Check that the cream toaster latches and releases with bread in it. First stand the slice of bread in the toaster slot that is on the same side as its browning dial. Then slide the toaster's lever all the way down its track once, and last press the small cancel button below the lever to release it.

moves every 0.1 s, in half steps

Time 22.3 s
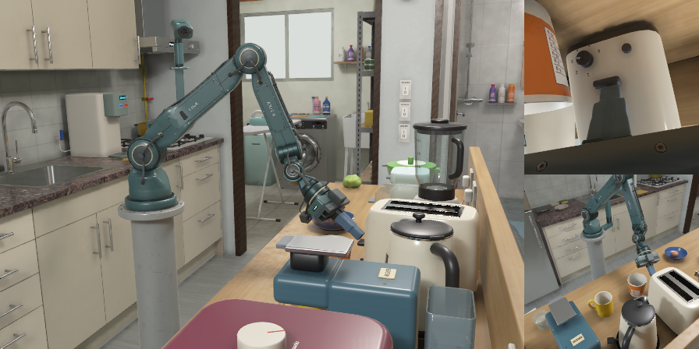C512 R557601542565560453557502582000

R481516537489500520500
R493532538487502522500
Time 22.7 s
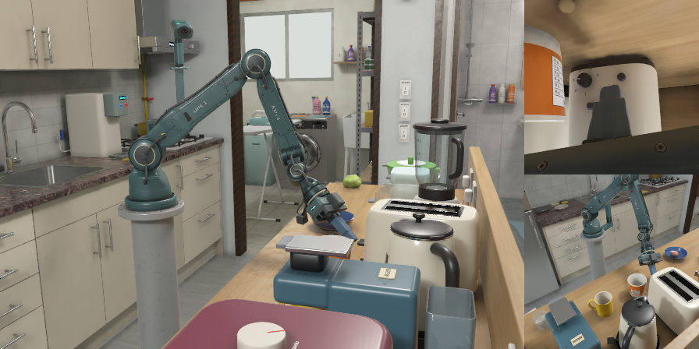C512 R555607549557565449556516581000

R520544495494500510500
R519532485498500504500
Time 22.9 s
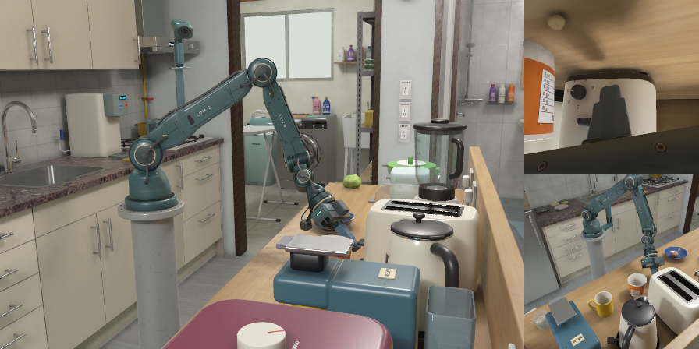C512 R558613549552565445555523580000

R515520484
R506508490
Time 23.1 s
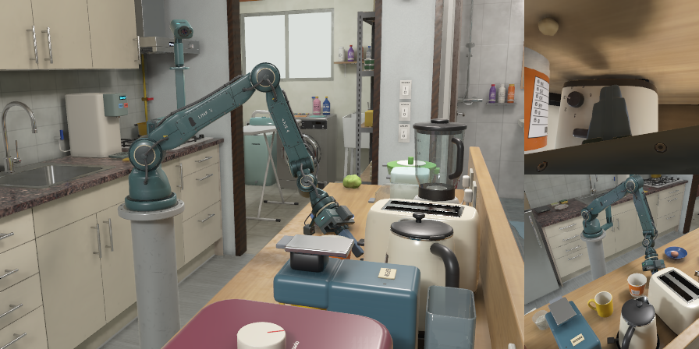C512 R560616547552566445555524580000

hold
R500500500
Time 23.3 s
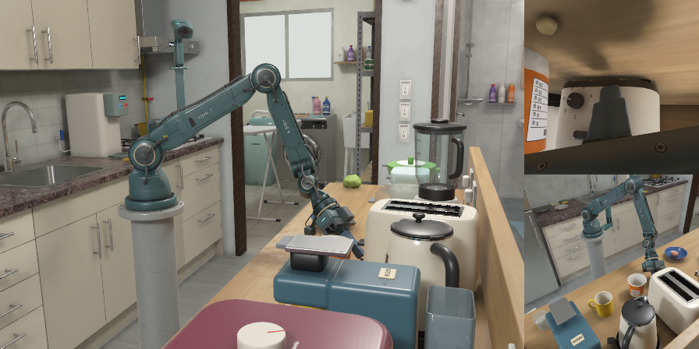C512 R560616547552566445555523580000

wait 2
R502500498
R506500496
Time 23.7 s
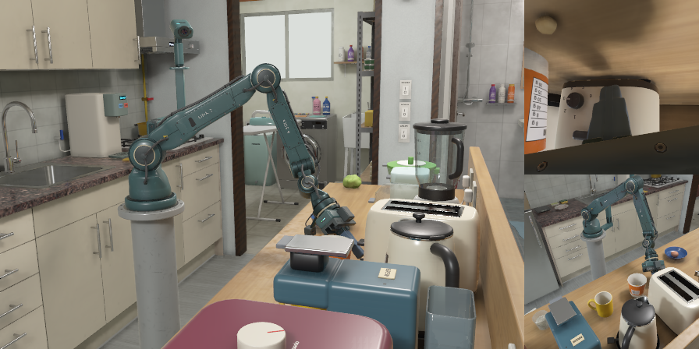C512 R560616547552566445555523580000

R510500494
R512500492
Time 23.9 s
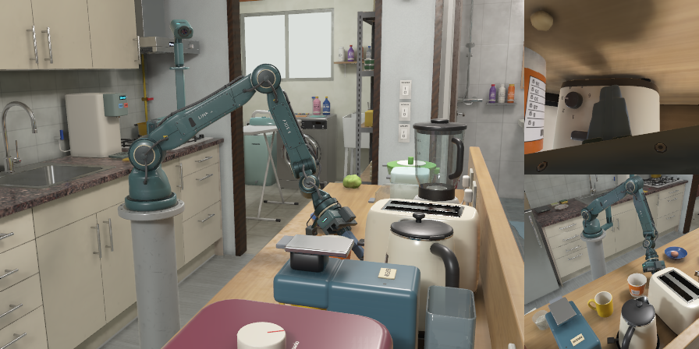C512 R561616546552566445555523580000

R510500494
R506500496
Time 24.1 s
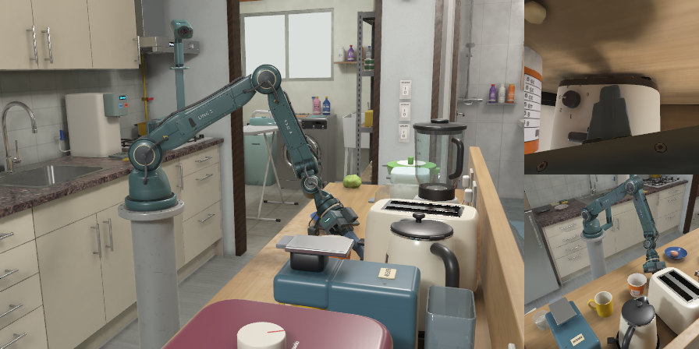C512 R562616546552566445555523580000

hold
hold
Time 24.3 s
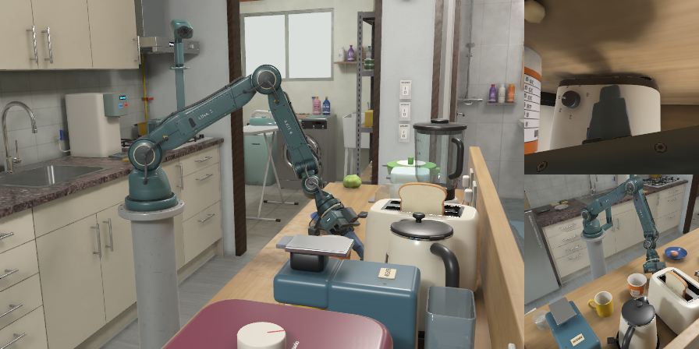C512 R562616545552566445555524580000

R498498504
R492496510
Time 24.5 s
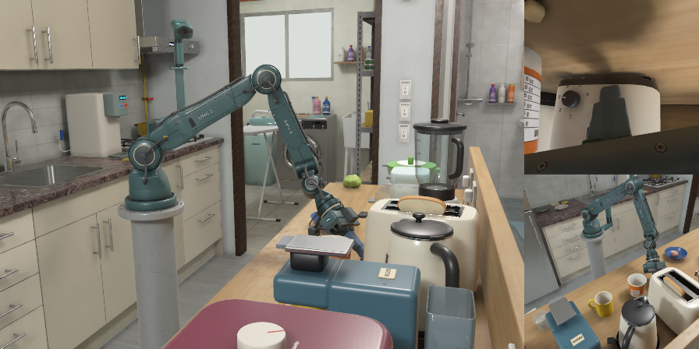C512 R562616546552566445555523580000

R481490519
R473482529500500500540
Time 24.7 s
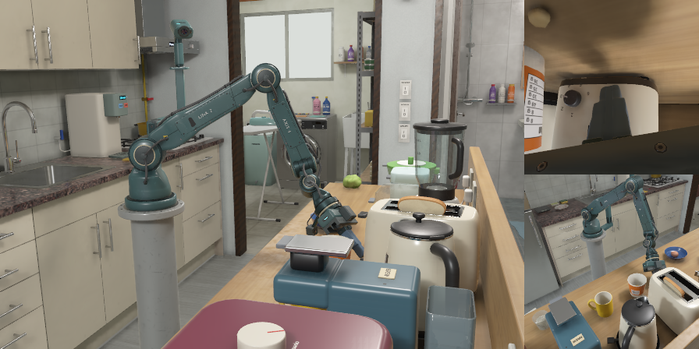C512 R560615547552566445555523580000

R465464539500500500540
R459448543500500500540
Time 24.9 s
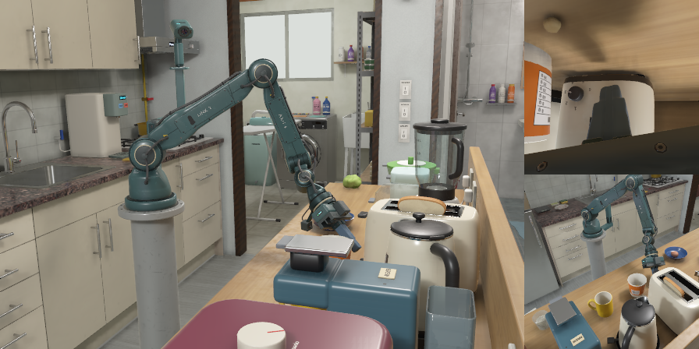C512 R558613550552566445555523580000

R461440541500500500540
R469444533500500500540
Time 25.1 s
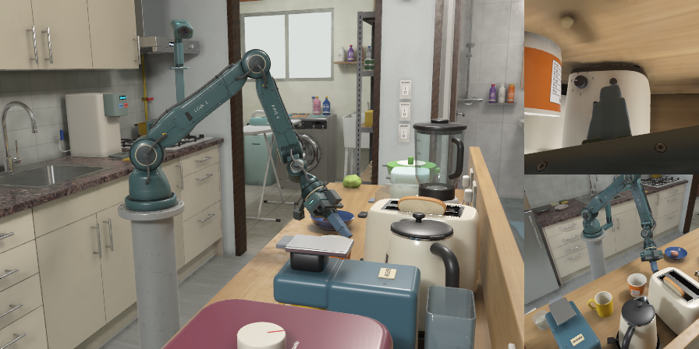C512 R552605556552565445555523580000

R477456523500500500540
R486472514500500500540
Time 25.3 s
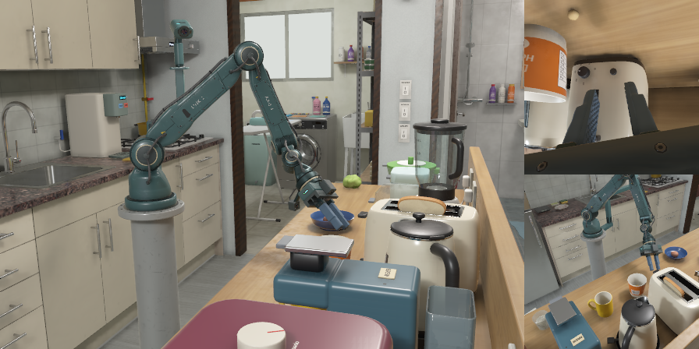C512 R550600559552565445555523580040

R494488508500500500530
hold
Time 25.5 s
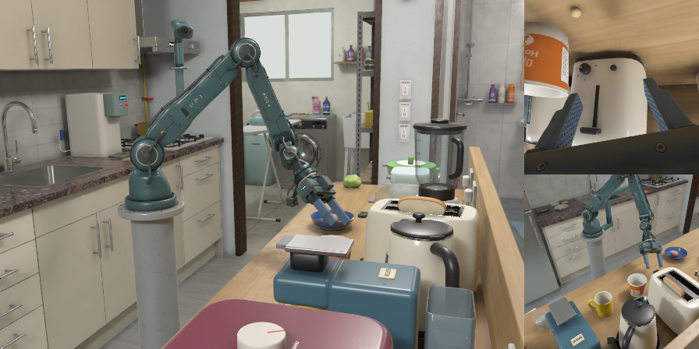C512 R549598560553565446555523580070

hold
hold
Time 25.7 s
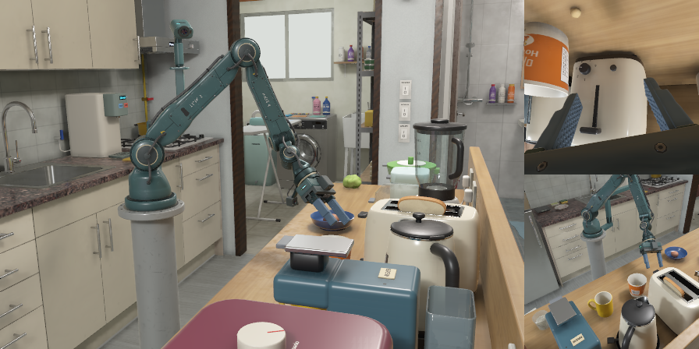C512 R549598560552565445555523580070

hold
hold
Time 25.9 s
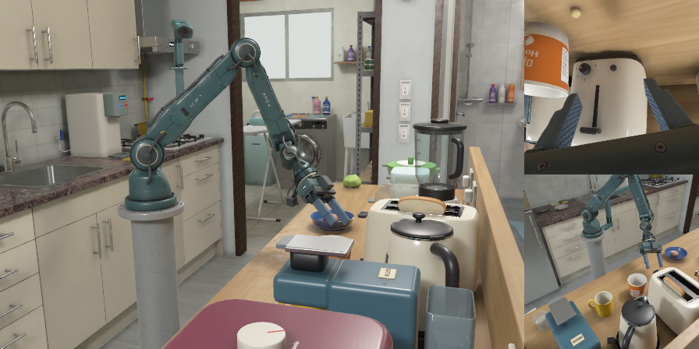C512 R549598560552565445555523580070

hold
hold
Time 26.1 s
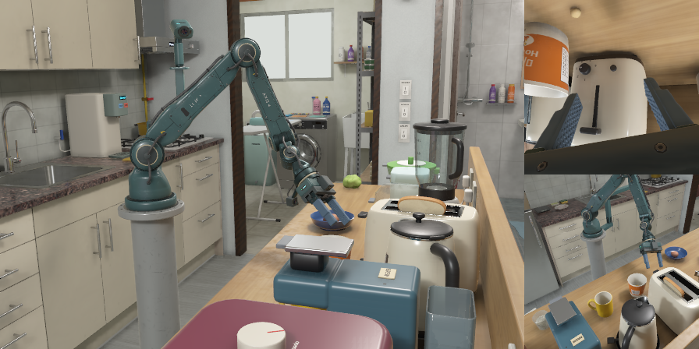C512 R549598560552565445555523580070

hold
hold
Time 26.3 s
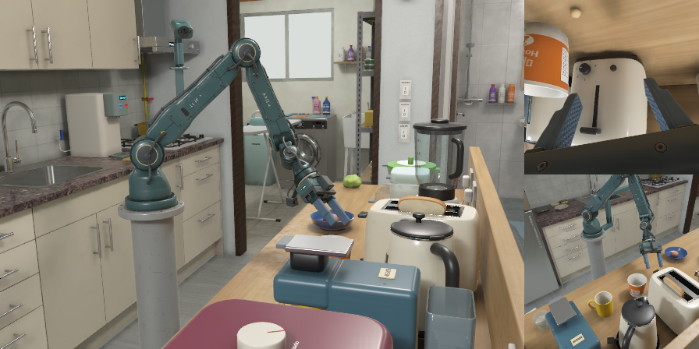C512 R549598560552565445555523580070

done
